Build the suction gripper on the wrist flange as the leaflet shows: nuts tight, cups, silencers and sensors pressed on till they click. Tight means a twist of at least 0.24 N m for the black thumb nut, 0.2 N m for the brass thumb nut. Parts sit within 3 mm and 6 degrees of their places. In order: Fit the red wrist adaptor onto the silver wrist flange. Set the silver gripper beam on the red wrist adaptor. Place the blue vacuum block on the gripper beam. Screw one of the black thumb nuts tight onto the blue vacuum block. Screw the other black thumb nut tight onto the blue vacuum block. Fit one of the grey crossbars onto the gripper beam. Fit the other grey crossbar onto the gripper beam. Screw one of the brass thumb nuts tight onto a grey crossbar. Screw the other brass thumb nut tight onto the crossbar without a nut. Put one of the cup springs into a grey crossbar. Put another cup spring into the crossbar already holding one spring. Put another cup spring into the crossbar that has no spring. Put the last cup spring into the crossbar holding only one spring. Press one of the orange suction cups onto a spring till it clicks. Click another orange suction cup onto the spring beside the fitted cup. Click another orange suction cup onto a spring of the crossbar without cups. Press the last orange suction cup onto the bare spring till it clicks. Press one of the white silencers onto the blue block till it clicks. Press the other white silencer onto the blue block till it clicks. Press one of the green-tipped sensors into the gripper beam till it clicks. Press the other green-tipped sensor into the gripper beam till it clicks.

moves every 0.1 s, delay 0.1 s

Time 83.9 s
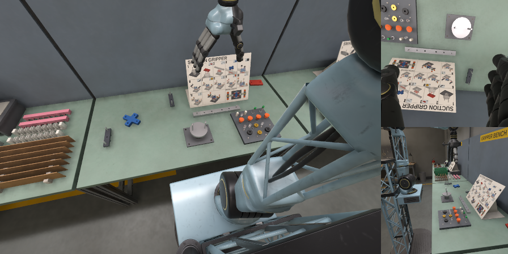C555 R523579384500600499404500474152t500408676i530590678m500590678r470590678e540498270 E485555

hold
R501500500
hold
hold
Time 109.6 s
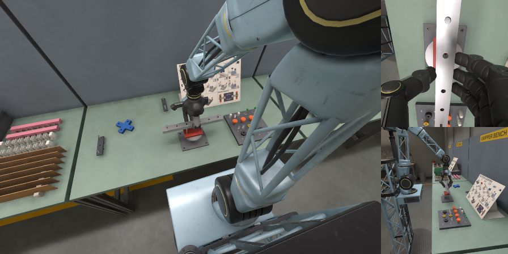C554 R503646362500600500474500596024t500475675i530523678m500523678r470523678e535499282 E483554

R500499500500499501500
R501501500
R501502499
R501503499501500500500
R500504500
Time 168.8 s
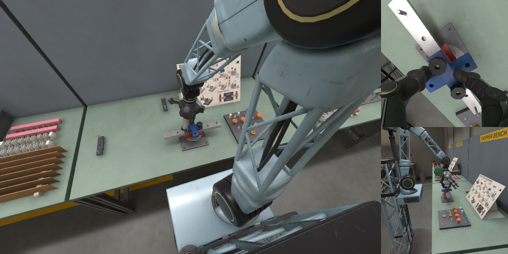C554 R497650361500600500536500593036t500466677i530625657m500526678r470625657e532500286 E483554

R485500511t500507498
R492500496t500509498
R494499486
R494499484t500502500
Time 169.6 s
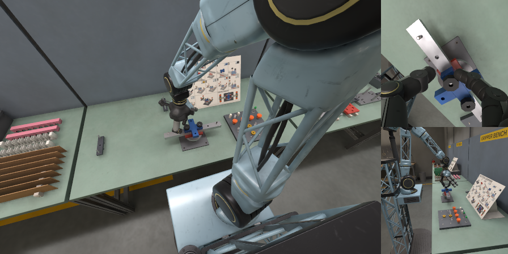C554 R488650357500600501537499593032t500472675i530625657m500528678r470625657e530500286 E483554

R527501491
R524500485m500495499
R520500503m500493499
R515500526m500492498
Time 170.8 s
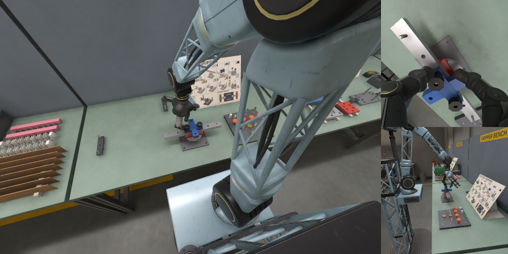C554 R490650364500600500537500593033t500471676i530625657m500527678r470625657e529500290 E483554

R493500484t500499500
R496500485t500497500
R509500493
R522500499
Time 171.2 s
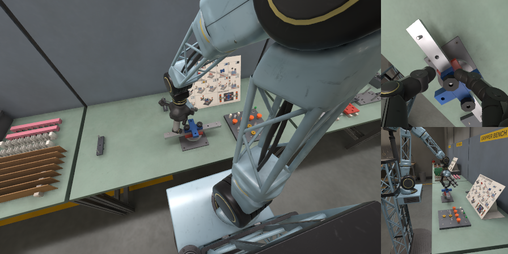C554 R488650357500600501537499593032t500472676i530625657m500528678r470625657e530500286 E483554

R527501491m500497500
R524500484
R520500502m500493499
R516500525m500491498
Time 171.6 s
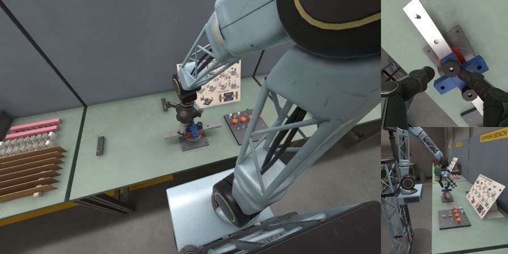C554 R496650354499600501537499593040t500470676i530625657m500534680r470625657e534499281 E483554

R498501522m500497499
R481500502t500501500m500498500
R480499495t500501500m500495500
R490500498
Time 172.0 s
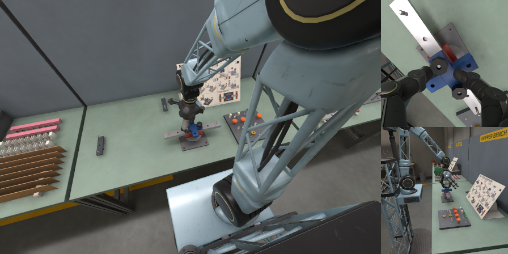C554 R497650360500600500537500593034t500468676i530625657m500526678r470625657e532499285 E483554

Rm500499500
Rt500506498i500498502m500492497r500498502
Rt500515496i500494505m500480492r500493506
Rt500523492i500493506m500467485r500493506
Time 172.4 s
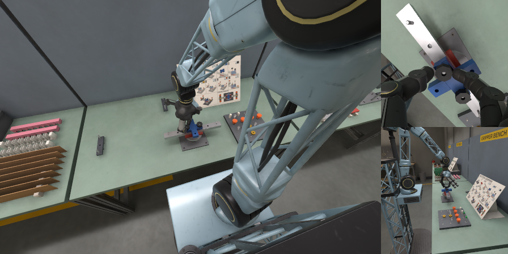C554 R494650359500600501537499593030t500470676i530625657m500523678r470624657e532499285 E483554

Rt500522491i500493506m500465483r500492506
R500500499500502500500t500523491i500492506m500464483r500492506
R500500500500510500500i500492506r500492506
R500499500500519500500i500492506r500492505
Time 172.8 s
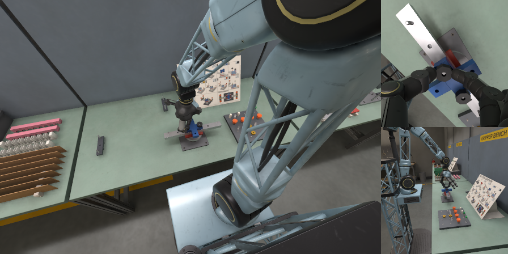C554 R494650359500600501538499593024t500474675i530616664m500522677r470615665e532500285 E483554

R500499500500525500500i500492505r500492505
R500500499500527500500i500494504r500492505
R500500499500528500500i500497502r500492505
R500499500500528500500i500496502r500493504
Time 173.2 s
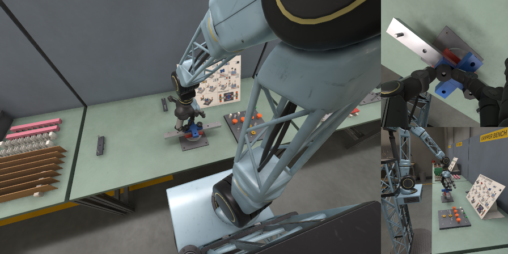C554 R494650359500600501565499576023t500475675i530606671m500521677r470605671e532500285 E483554

R500499500500528501500i500498501
R500500500500528501500
R500499499500528500500i500497501r500498501
R500499499499528500500
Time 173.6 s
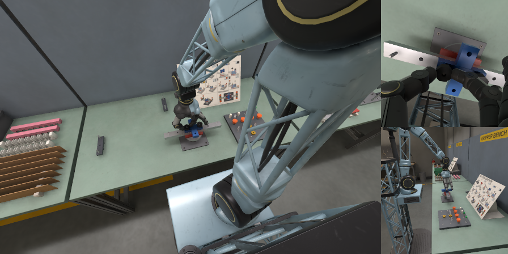C554 R494650359499600501590500544023t500475675i530604673m500521677r470599675e532500285 E483554

R500500500500528500500
R500500500500527500500i500496502r500499500
R500499500500521500500i500495502
R500500500500514500500r500499500
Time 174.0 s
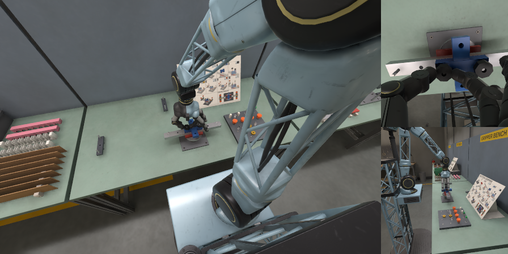C554 R495650359500600501600500506023t500475675i530600674m500521677r470597676e532499285 E483554

R499500500500511500500i500497501r500498501
R500500500500510500500
R500500500500498500500
R500500500500494500500
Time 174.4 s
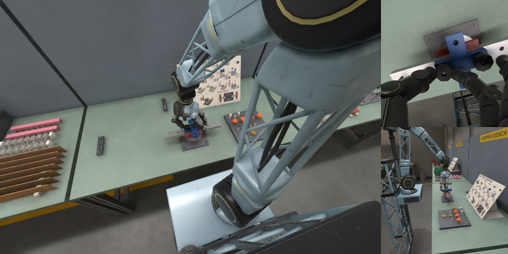C554 R495650359500600501599500490023t500475675i530595676m500521677r470595676e532499285 E483554

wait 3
Rt500514495m500476490
Rt500503499m500494498
R500499500t500499500m500500501
Rm500501500
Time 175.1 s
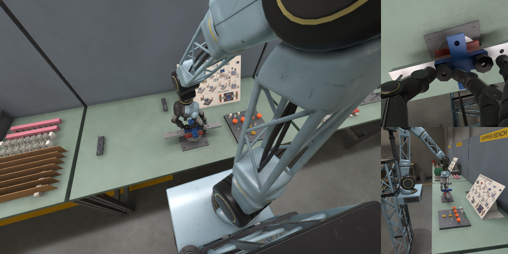C554 R495650359500600501600500496025t500474675i530595676m500522678r470595677e532499285 E483554

R500500500t500499500
Rm500500499
Rt500497500m500503500
Rt500496500m500503500
hold
Ri500514493m500503500r500513493
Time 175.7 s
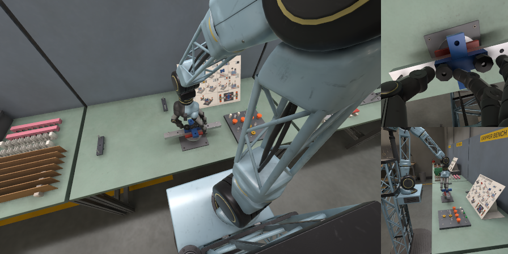C554 R495650359500600501600500495032t500471675i530595676m500526678r470595677e532499285 E483554

R499496500t500498501i500517491m500504500r500517491
R497485500t500495501i500517490m500507500r500517490
R492477499500498500500t500491501i500516489m500509500r500515489
R481477498500491500500t500489500i500513490m500511500r500511491
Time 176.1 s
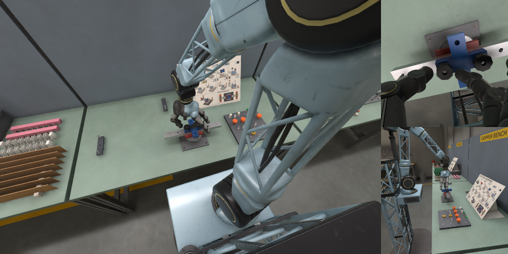C554 R494648359500600501600500495039t500468676i530610668m500530678r470610668e533499283 E483554

R468481498500484500500t500488500i500509493m500511500r500510492
R456484497500480500500t500487500i500504497m500511500
R449484496500478500500t500487500i500504496m500512500r500504497
R446485496499477500500t500487500i500502498m500512500
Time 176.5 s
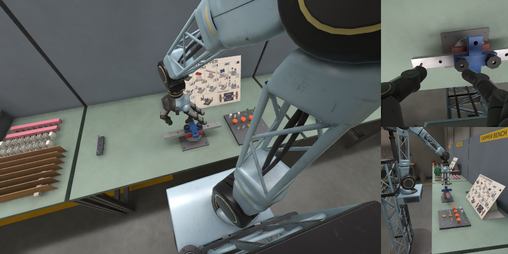C554 R482639358500600501599500514065t500455676i530622659m500543678r470624658e533499281 E483554

R446485496499477500500t500488500m500512500
R447485496500477501500t500488500m500511500
R447484496500477501500t500488500m500511500
R447484496500477501500t500487500m500511500
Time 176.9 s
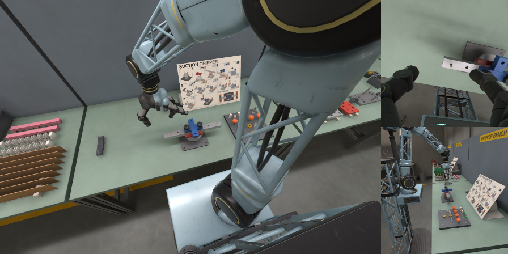C554 R460632356501600501589499546093t500441676i530624657m500557678r470625657e526500285 E483554

R447485496499477500500t500487500m500512500
R447485496499477500500t500487500m500512500
R446485496500477501500t500490500
R447485496500477501500
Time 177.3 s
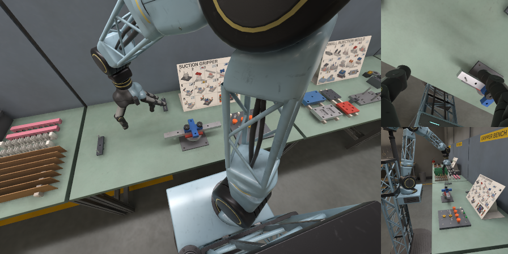C554 R437626354501600501568499573122t500426676i530624657m500572679r470625657e518502292 E483554

R447484496500477501500
R447485496500477501500t500500499
R447485496500477501500
R447484496500477500500
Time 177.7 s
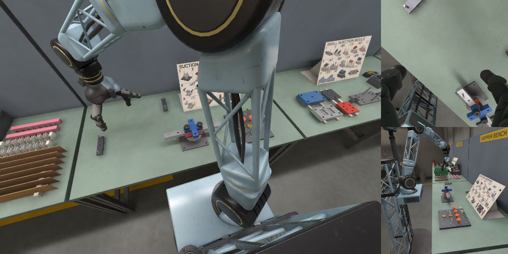C554 R415619353500600501540499592132t500421676i530624657m500576678r470625657e507506298 E483554

R446485496500477500500
R446486496500477501500
R448487496500476501500
R450493496500474501500
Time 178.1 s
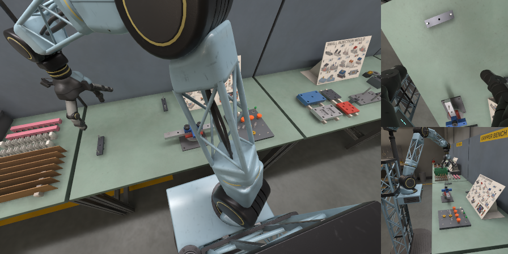C554 R392613351500600501507499600131t500421675i530624657m500576678r470625657e494512306 E483554

R454505497500475501500
R465521498500484501500
R477534498
R489542499
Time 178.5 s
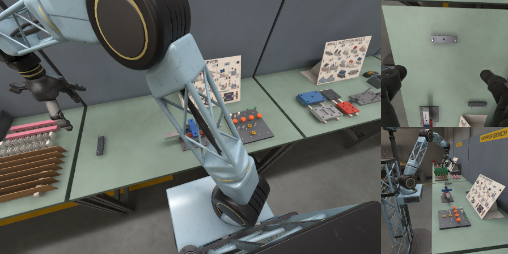C554 R374614349500600501474499597131t500421675i530624657m500576678r470625657e481521312 E483554

R496545500
R500546500
R501546500
R501546500
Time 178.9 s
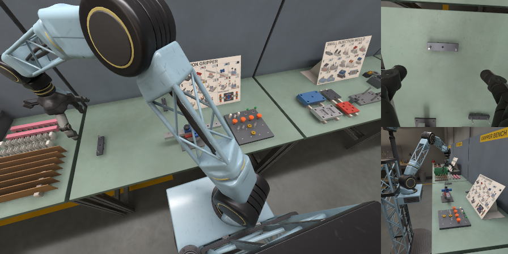C554 R370633349500600500474499597131t500421675i530624657m500576678r470625657e475526316 E483554

R501545500
R501545500
R501546500
R501546500
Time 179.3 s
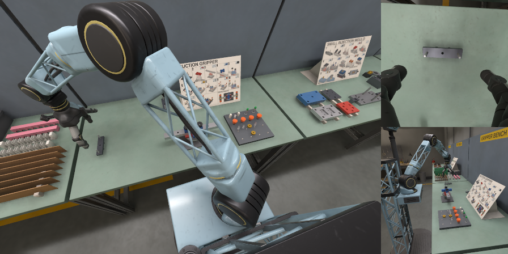C554 R370652349500600500474499597131t500421675i530624657m500576678r470625657e470531319 E483554

R500544500
R500537500
R501528500
R501515500
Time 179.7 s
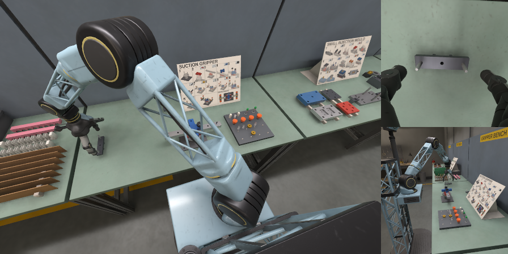C554 R370670349500600500474500597131t500421675i530624657m500576678r470625657e464538322 E483554

hold
hold
hold
hold
R500508498e498504503
